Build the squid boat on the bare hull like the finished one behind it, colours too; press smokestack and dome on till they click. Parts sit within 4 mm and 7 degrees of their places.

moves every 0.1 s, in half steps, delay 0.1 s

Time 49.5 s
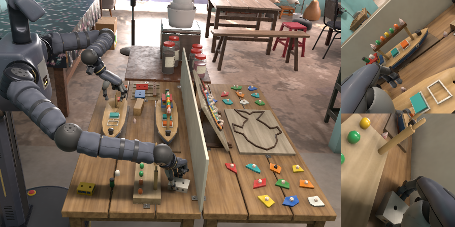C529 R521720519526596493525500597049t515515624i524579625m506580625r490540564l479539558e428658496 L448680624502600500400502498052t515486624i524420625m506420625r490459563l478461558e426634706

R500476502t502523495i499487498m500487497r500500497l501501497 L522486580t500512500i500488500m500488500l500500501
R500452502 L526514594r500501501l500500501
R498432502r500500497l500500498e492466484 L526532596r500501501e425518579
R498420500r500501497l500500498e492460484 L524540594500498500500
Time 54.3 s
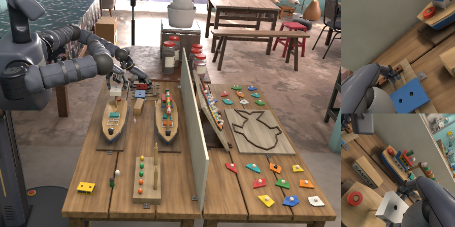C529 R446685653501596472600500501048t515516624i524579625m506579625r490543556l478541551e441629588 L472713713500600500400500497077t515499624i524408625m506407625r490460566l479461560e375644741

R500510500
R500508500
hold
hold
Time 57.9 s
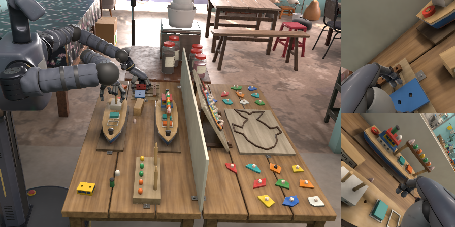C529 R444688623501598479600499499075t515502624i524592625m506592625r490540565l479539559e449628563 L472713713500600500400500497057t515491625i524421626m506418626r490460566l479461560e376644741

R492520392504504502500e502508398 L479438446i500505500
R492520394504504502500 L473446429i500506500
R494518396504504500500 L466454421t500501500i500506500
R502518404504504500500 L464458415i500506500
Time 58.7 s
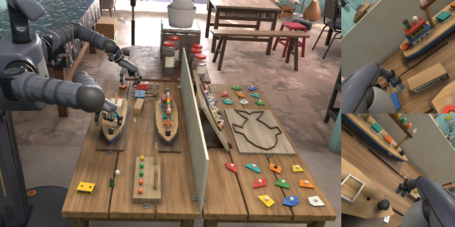C529 R448697579499599487600500493076t515501624i524592625m506592625r490540566l479539560e441631509 L458690679500600500400500497051t515494625i524437626m506419626r490460566l479461560e381640740

R531510441 L464458415i500506500
R525510446502502500500 L464460415i500506500
R523510446 L466460417t500501500i500506500
R519510438504502498500 L469470423i500506500e567478465
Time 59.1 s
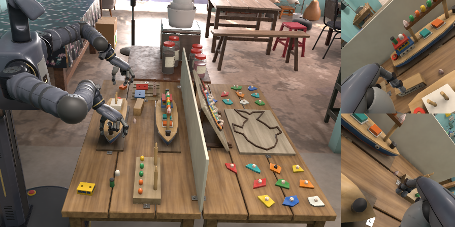C529 R454699568499599489600500492076t515501624i524592625m506592625r490540566l479539560e433632497 L452682663500600500400500497049t515494625i524443626m506419626r490460566l479461560e390638736

R513508432504502498500 L473484433t500497500i499503499m500502500
R509508428 L483512456t501487499i498505497m500507498r500500498l500499498
R509508428502502500500 L496538480t500496500i500502500m500505500r499500500l501500500
R503510428504502500500 L500540498t500494500m500505500r500500501
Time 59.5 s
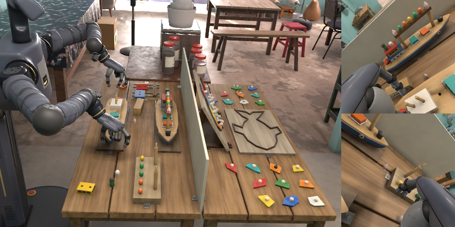C529 R457701552500600491600500491076t515501624i524592625m506592625r490540566l479539560e418634483 L447681650500600501400500497036t515487625i523450624m506423625r490460565l479461559e403636729

R495510428 L496528502t500493500m500504501r500500501l500500501
R489508424502502500500 L494514500t500493500m500505500
R487508424504502500500 Lt500492500m500505500
R481510430 Lt500493500m500505500
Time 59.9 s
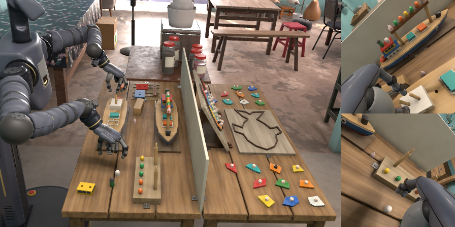C529 R456703536499600494599500490076t515501624i524592625m506592625r490540566l479539560e397637472 L446686650500600500400500497027t515481625i524449626m506429625r490460566l479461560e404639729

R475510434502502500500 Lt500493500m500505500
R473508439502502500500e402512488 Lt500493500m500505500
R469508437502502500500e396518492 Lt500493500m500505500
R453512427504502500500 L500498500t500493500m500505500
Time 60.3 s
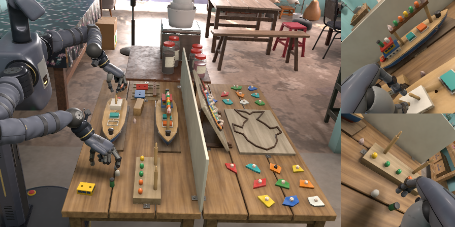C529 R450705521500600496599500489076t515501624i524592625m506592625r490540566l479539560e376639467 L446687650500600500400500497016t515472625i524449626m506435625r490460566l478461560e404639729

R439518423506504500500 Lt500493500m500505500
R441524441 Lt500493500m500505500
R451528465504502498500 Lt500493500m500505500
R472528489 Lt500494500m500505500
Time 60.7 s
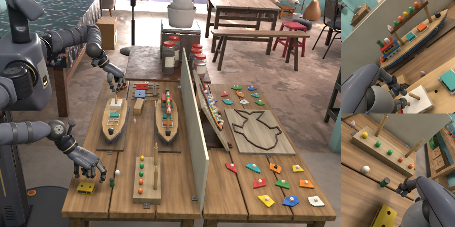C529 R438710507500600500599500487076t515501624i524592625m506592625r490540566l479539560e349642469 L446686650500600500400500497004t515464625i524449626m506441625r490460566l478461560e404639729

R486524502 Lt500494500m500505500
R494514506 Lm500505500
Lt500493498i499503499m500502499
R500500500 Lt501486495i498507497m500505497r500500497l501500498
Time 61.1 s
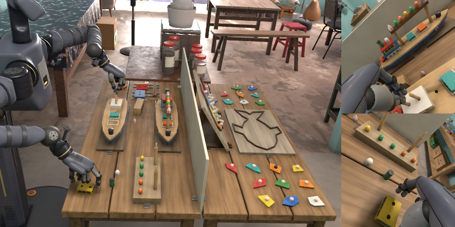C529 R435714507500600501599500487076t515501624i524592625m506592625r490540566l479539560e344641470 L447686650500600500400500497000t515459625i524449626m506447626r490460566l478461560e404639729

Lt501487495l501500497
Lt501494498i499503499m500502499r500500497
Lt501497499m499501500r500500497l501500497
L502502504t500501500i500499500m500497501r500500498l500500499
L504504512t500516502i501485502m500484502r500500501l500500501
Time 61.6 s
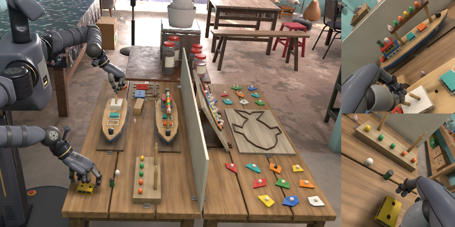C529 R435714507500600500599500487076t515501624i524592625m506592625r490540566l479539560e344641470 L447686650500600500400500497000t515457624i524449626m506447625r490460562l479461556e403639729

L508508524t500533501i501471501m500469501
L515514538t500536499i501468499m500468499r500500502l500500502
L521518554i499476498r500500502l500500502
L527522565r500500502
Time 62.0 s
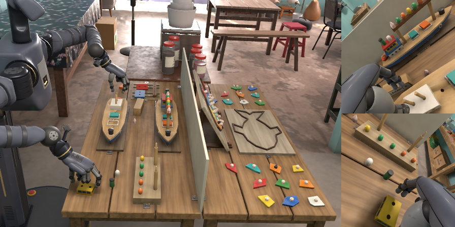C529 R435714507500600500599500487076t515501624i524592625m506592625r490540566l479539560e344641470 L449688655500600500400500497049t515485626i525423627m506419626r490460564l479461558e399640732

L529526573m500498500r500500502e439502529
L531528577t500501500l500500501e442496525
L534526579
L534526579
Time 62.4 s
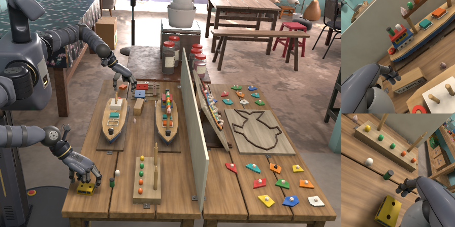C529 R435714507500600500599500487076t515501624i524592625m506592625r490540566l479539560e344641470 L455694671500600500400500497070t515496624i524411626m507411625r490460566l479461559e386641738

L534528581
L534528581
L532528579
L532528579
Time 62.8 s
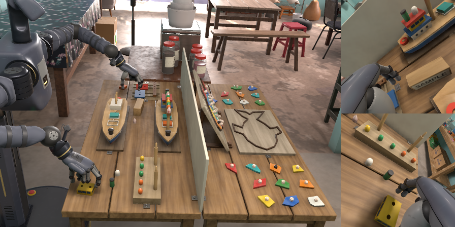C529 R435714507500600500599500487076t515501624i524592625m506592625r490540566l479539560e344641470 L463701691500600500400500497070t515496624i524411626m507411625r490460566l478461560e376642741

L531528577
L531528573
L525530564
L519532548
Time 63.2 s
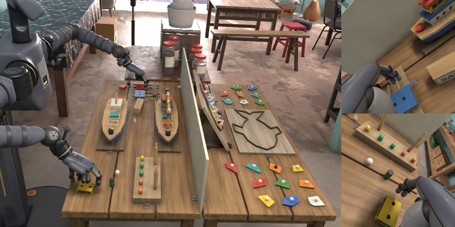C529 R435714507500600500599500487076t515501624i524592625m506592625r490540566l479539560e344641470 L470707708499600500400499497070t515496624i524411626m507411625r490460566l478461560e374643741

L513528528
L504524510
L500516502
hold
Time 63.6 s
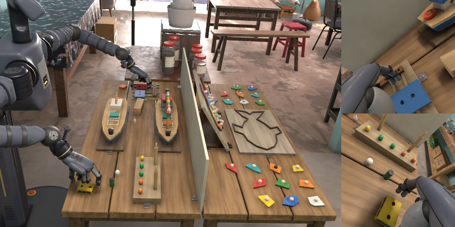C529 R435714507500600500599500487076t515501624i524592625m506592625r490540566l479539560e344641470 L472712713500600500400500497070t515496624i524411626m507411625r490460566l478461560e375644741

hold
hold
L500504500t500499500i500501500m500501500
L500512500500498500500
L498520498
